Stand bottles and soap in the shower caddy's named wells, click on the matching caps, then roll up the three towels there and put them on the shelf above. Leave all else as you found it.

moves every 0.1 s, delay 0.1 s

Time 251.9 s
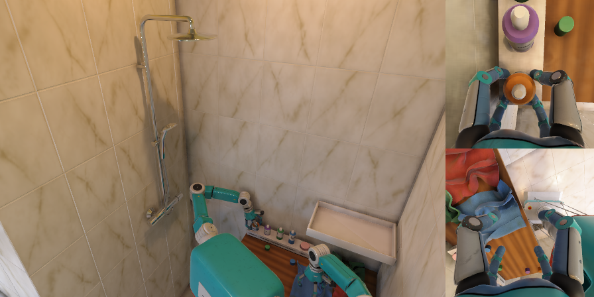C530 R605792446500600500401500514081t500453623i547500623m500547623r453500623e618728374 L555825573535592485524476406049t500532623i532500623m500469623r470500623e461769587

Lr490500500
Lr490500500
Lm500496500r489500500
Lr490500501
Lm500497500r490500501
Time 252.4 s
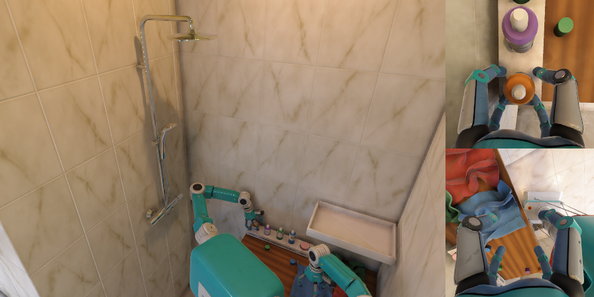C530 R605792446500600500401500514081t500453623i547500623m500547623r453500623e618728374 L555824572535592485524476406059t500537623i537500623m500464623r465500622e461769587

Lm500497501
L497500500m500497501r490500502
Lm500497501
Lr490500502
hold
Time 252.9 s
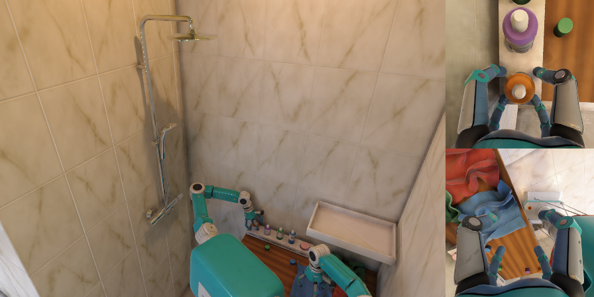C530 R605792446500600500401500514081t500453623i547500623m500547623r453500623e618728374 L555824572535592485524476406061t500537623i537500623m500463623r463500622e461768587

hold
L497496500
L497491499
L497482499m500501500
L497475498r504500500
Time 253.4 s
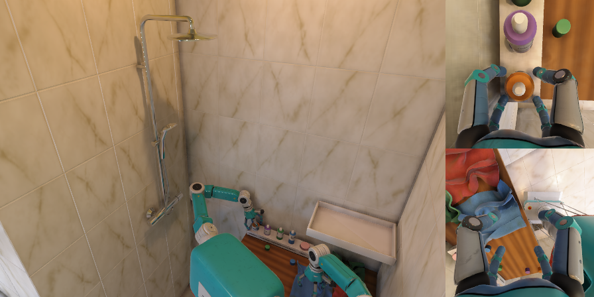C530 R605792446500600500401500513081t500453623i547500623m500547623r453500623e618728374 L555820572535593485524475406062t500537623i537500623m500461624r455500624e460767586

L496474496r507500499
L496477491r507500499
L495484484
L493492478r502500500
L493497475
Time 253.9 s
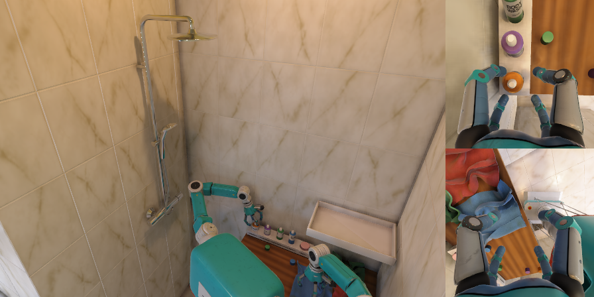C530 R605792446500600500401500514081t500453623i547500623m500547623r453500623e618728374 L553811566535593485524476406061t500537623i537500623m500462624r462500623e459763585

L493499475
L495499479
L496499486
L497499493
hold
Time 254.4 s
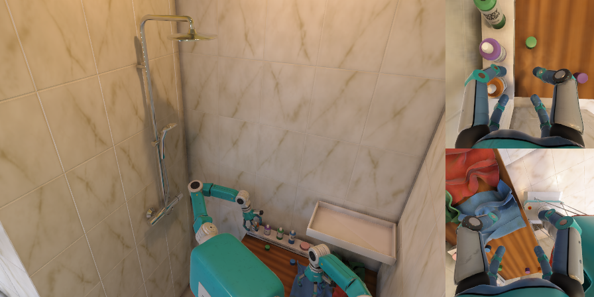C530 R605792446500600500401500514081t500453623i547500623m500547623r453500623e618728374 L551811557535593485524476406061t500537623i537500623m500462624r463500623e460763585

hold
hold
L502500496501500502500t500496501i495500500m500506500r505500500
L506502491502500504500e533507508
L511505485503500507500t500499500i498500500m500502500r501500500
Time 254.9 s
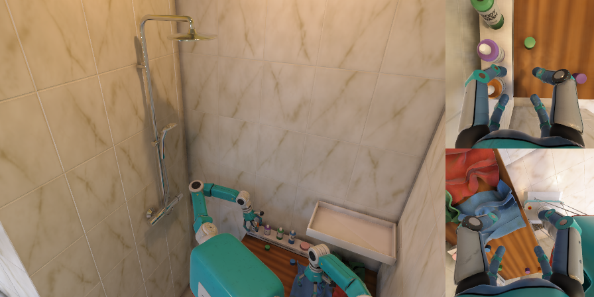C530 R605792446500600500401500514081t500453623i547500623m500547623r453500623e618728374 L552811555532594486525478406055t500534624i534500623m500466624r466500623e464763586

L513506481504500510500t500494498i491500498m500509498r508500498
L514507479505501511500t500498500i498500500m500502500r502500500
L515507479505501511500t500499500
L515507479505500511500
L516508480505500511500
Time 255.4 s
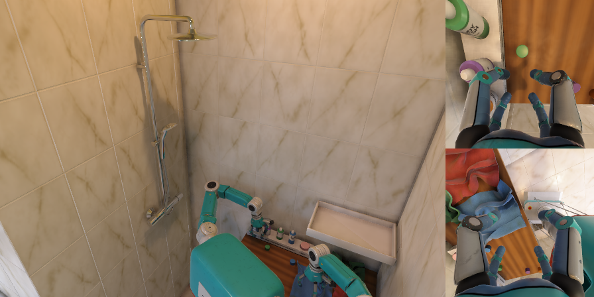C530 R605792446500600500401500514081t500453623i547500623m500547623r453500623e618728374 L561816544511599496528493404049t500532623i531500623m500469623r469500623e490765587

L516510482504500510500i501500500m500499500
L516513486504501508500
L514517492502501505500
L512519498
L509516501
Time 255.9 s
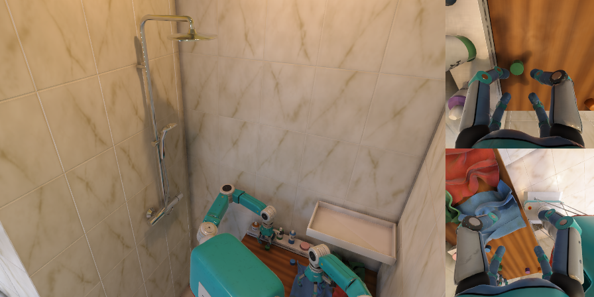C530 R605792446500600500401500514081t500453623i547500623m500547623r453500623e618728374 L568824540500600500527500404050t500532623i532500623m500468624r468500623e508769583

L506510501
L502505500
hold
hold
hold
L499502499t500498500i497500499m500504499r503500499
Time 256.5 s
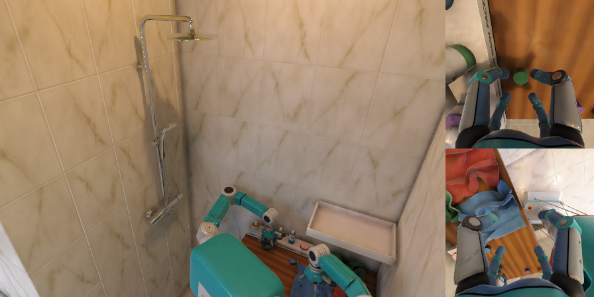C530 R605792446500600500401500513081t500453623i547500623m500547623r453500623e618728374 L570827540500600500527500404050t500532623i532500623m500468624r468500623e510771582

L499505499t500493498i489500497m500511497r511500497
L499508498t500498500i496500499m500504499r504500499
L499511498t500493498i489500497m500511497r510500497
L499513498t500502501i504500501m500496501r496500501
L498513498t500502501i505500502r495500502
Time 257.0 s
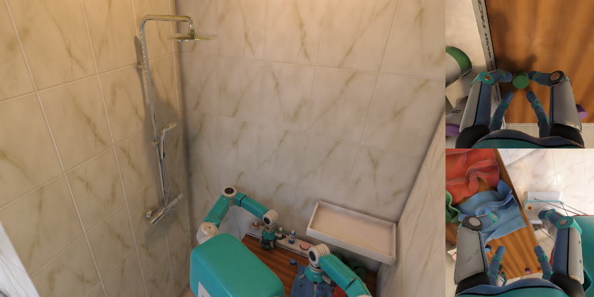C530 R605792446500600500401500514081t500453623i547500623m500547623r453500623e618728374 L570832540500600500527500404035t500526622i523500621m500478621r477500621e510774582

L499510498m500493502
L499506498r497500501
L499503499
hold
hold
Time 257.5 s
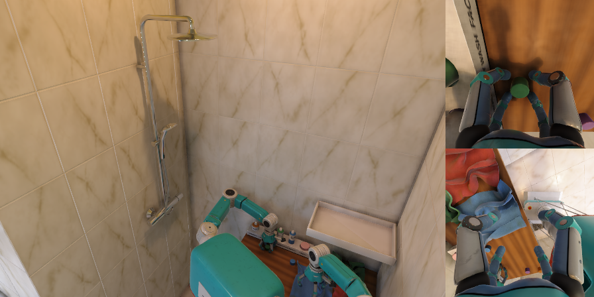C530 R605792446500600500401500514081t500453623i547500623m500547623r453500623e618728374 L571836540500600500527500404044t500529623i529500623m500471623r471500623e511776582

hold
Lt500495500i495500500m500505500r505500500
hold
Lt500495500i495500500m500505500r505500500
Lt500495500i494500500m500505500r505500500
Lt500495500i495500500m500505500r505500500
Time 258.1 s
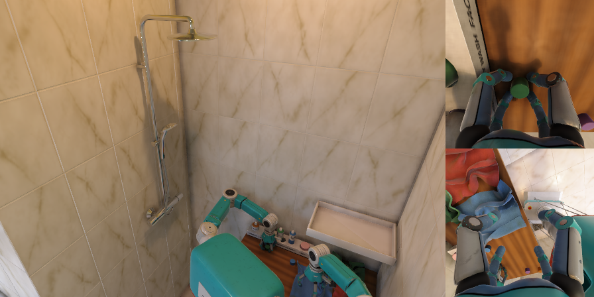C530 R605792446500600500401500514081t500453623i547500623m500547623r453500623e618728374 L571836540500600500527500404034t500524623i524500623m500476623r476500623e511776582

Lt500495500i494500500m500505500r505500500
Lt500495500i494500500m500505500r505500500
Lt500495500i494500500m500505500r505500500
L498499499t500495498i492500497m500508497r508500497
Lt500484490i476500485m500524485r524500486
Lt500474482i464500471m500536472r536500472
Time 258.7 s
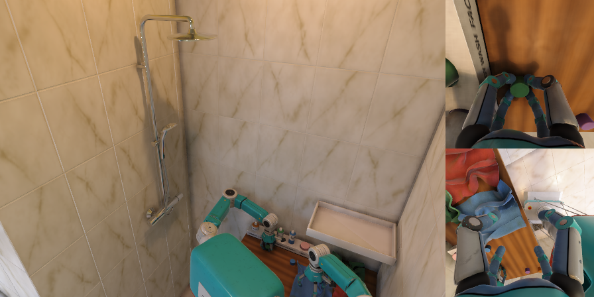C530 R605792446500600500401500514081t500453623i547500623m500547623r453500623e618728374 L571836540500600500527500404023t500518624i518500624m500481624r481500624e510776582

Lt500472479i462500467m500539468r538500468
Lt500473480i463500468m500538469
Lt500473481i463500469r537500470
hold
hold
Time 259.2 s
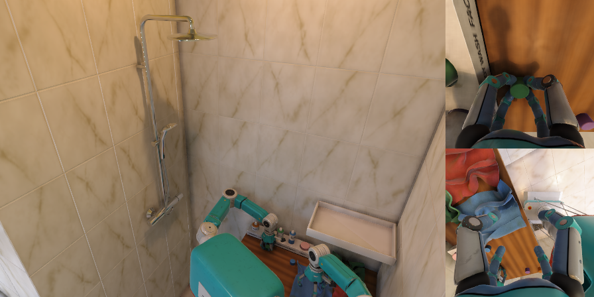C530 R605792446500600500401500514081t500453623i547500623m500547623r453500623e618728374 L570836540500600500527500404021t500516622i516500622m500482622r482500622e510776582

L499493499
L499486498
L499477498
L499470497e505487497
L500467498e506485496
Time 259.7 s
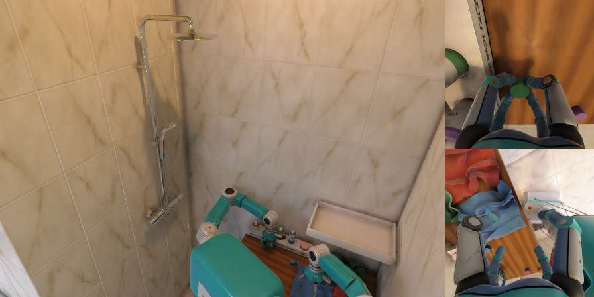C530 R605792446500600500401500514081t500453623i547500623m500547623r453500623e618728374 L571827539500600500527500404021t500516622i516500622m500482622r482500622e511771582

L501467498e508485495
L503468499e507487495
L505468500e509489494
L507468501e511491493
L508469503
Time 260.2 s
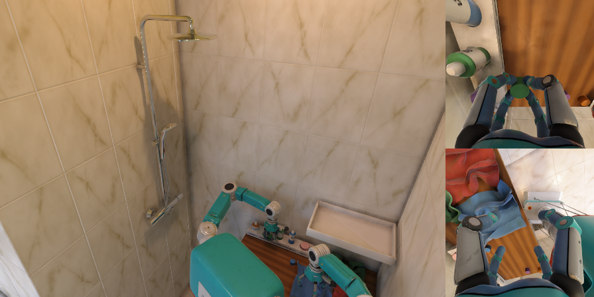C530 R605792446500600500401500514081t500453623i547500623m500547623r453500623e618727374 L574810539500600500527500404021t500516622i516500622m500482622r482500622e512761580

L511471505
R498498500 L513474508
L517481513
L520488518
L521494520
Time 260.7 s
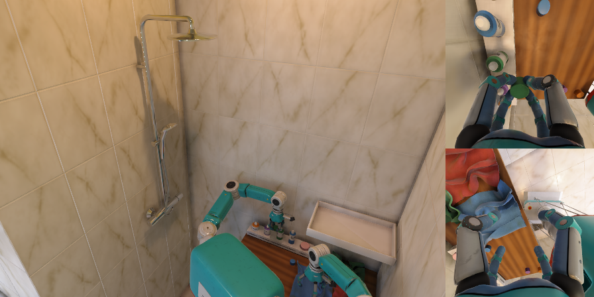C530 R605792446500600500401500514081t500453623i547500623m500547623r453500623e618728374 L583798546500600500527500404021t500516622i516500622m500482622r482500622e516757577

L520497520
L515499516
L509500511
L504499505
L500499501501500499500
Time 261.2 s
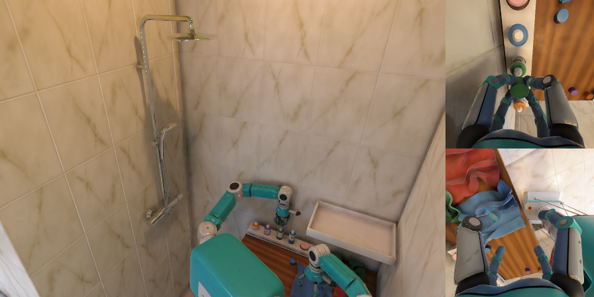C530 R605792446500600500401500513081t500453623i547500623m500547623r453500623e618728374 L591798553500600500527500404021t500516622i516500622m500482622r482500622e520757574

hold
hold
L499501499
L499503499
L499506499
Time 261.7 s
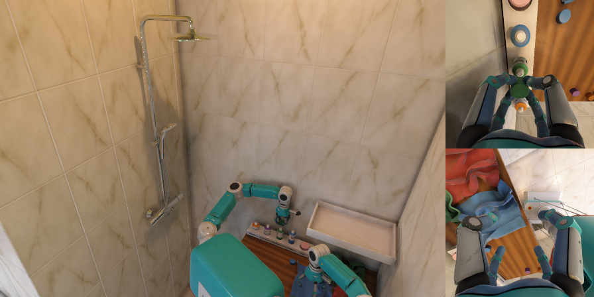C530 R605792446500600500401500513081t500453623i547500623m500547623r453500623e618728374 L591799553501600501527500404021t500516622i516500622m500482622r482500622e520757574

L499509499
L499510499
L499509500
L499509500
L499510499
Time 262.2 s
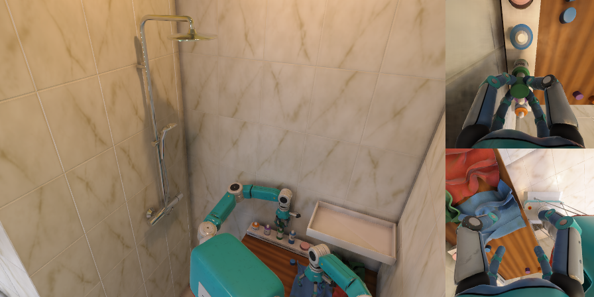C530 R605792446500600500401500514081t500453623i547500623m500547623r453500623e618728374 L591804554501600501527500404021t500516622i516500622m500482622r482500622e520760575

L498510499
L498509499
L498507499
L498505499
hold
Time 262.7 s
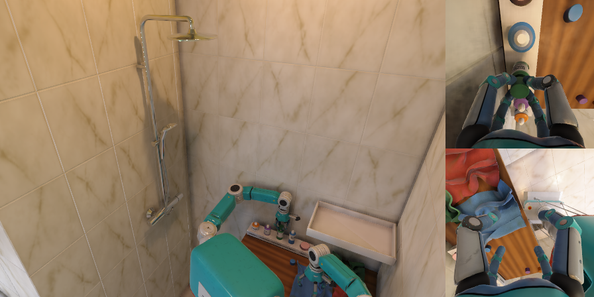C530 R605792446500600500401500514081t500453623i547500623m500547623r453500623e618728374 L591809554500600501527500404021t500516622i516500622m500482622r482500622e520762576

hold
hold
L498500499
L499502499
L499503499
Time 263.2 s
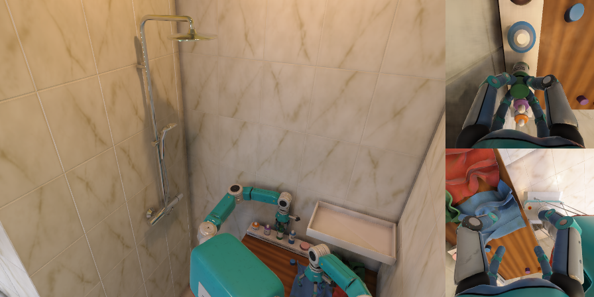C530 R605792446500600500401500514081t500453623i547500623m500547623r453500623e618728374 L591809554501600501527500404021t500516622i516500622m500482622r482500622e520763576

L498503499
L498503499
L498504500
L498505500
L498507500
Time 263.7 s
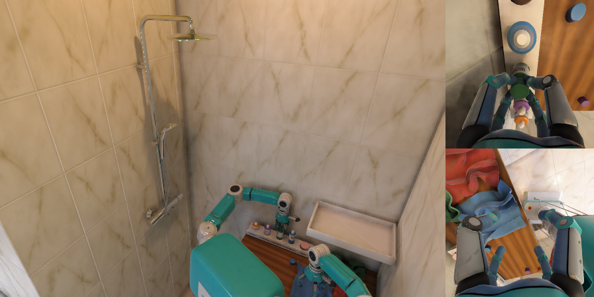C530 R605792446500600500401500514081t500453623i547500623m500547623r453500623e618728374 L591810554501600501527500404021t500516622i516500622m500482622r482500622e520763576

hold
hold
hold
L499507500
L499508500
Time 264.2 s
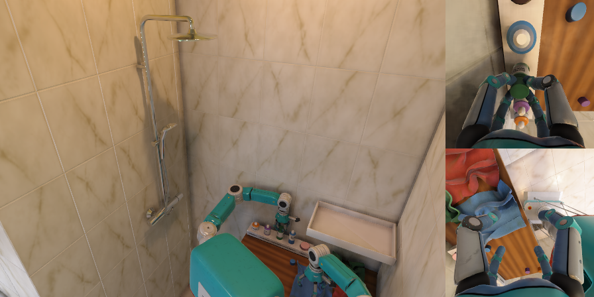C530 R605792446500600500401500514081t500453623i547500623m500547623r453500623e618728374 L591810554501600501527500404021t500516622i516500622m500482622r482500622e520764576

L498509500
L498510500
L499510500
hold
hold
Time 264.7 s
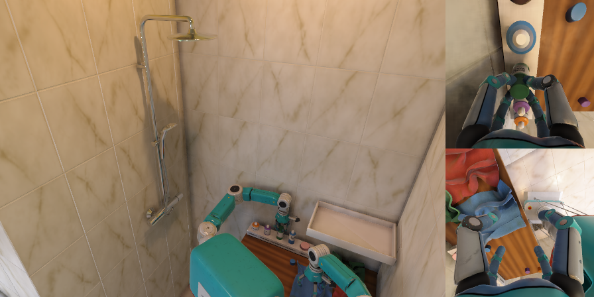C530 R605792446500600500401500514081t500453623i547500623m500547623r453500623e618728374 L591811553501600501527500404021t500516622i516500622m500482622r482500622e520764576

L499509500
L499508500
L499506500
L498504500
L498502500
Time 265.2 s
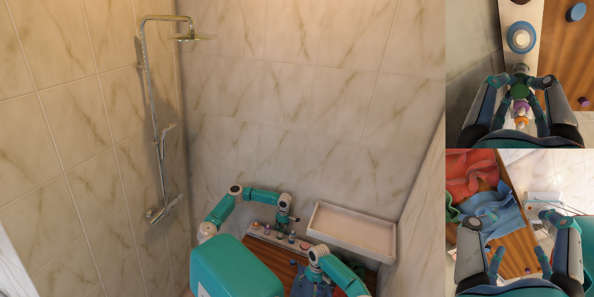C530 R605792446500600500401500513081t500453623i547500623m500547623r453500623e618728374 L591810553501600501527500404021t500516622i516500622m500482622r482500622e520764576

L499500500
L499497500
L498496500
L498495499
L498495499
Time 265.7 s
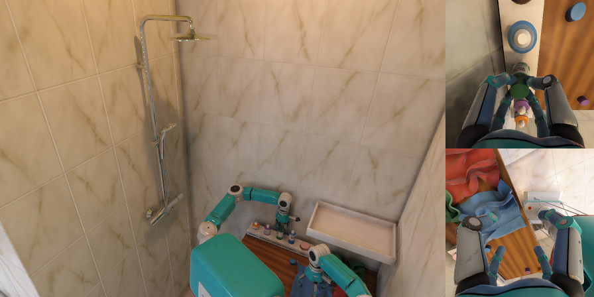C530 R605792446500600500401500514081t500453623i547500623m500547623r453500623e618728374 L591809554500600500527500404021t500516622i517500622m500482622r482500622e520763576

hold
hold
hold
hold
L498500499
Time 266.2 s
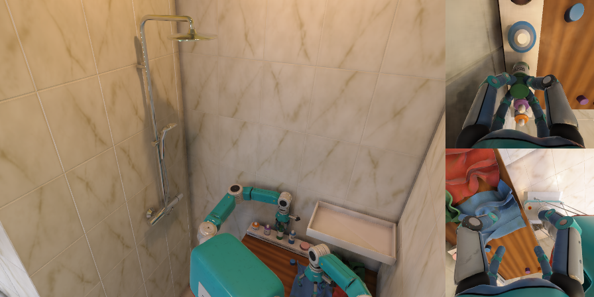C530 R605792446500600500401500514081t500453623i547500623m500547623r453500623e618728374 L591809554500600500527500404021t500516622i517500622m500482622r482500622e520763576

L498502499
L498503499
L499502499
L499501499
hold
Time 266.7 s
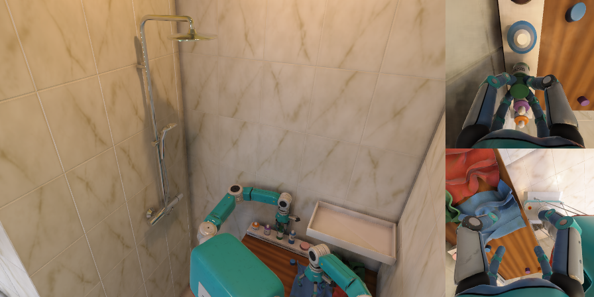C530 R605792446500600500401500514081t500453623i547500623m500547623r453500623e618728374 L591810554500600500527500404021t500516622i516500622m500482622r482500622e520763576

L498500499
hold
hold
Lt500485492i478500487m500522488r522500488
Lt500499500i499500500m500501500r501500500
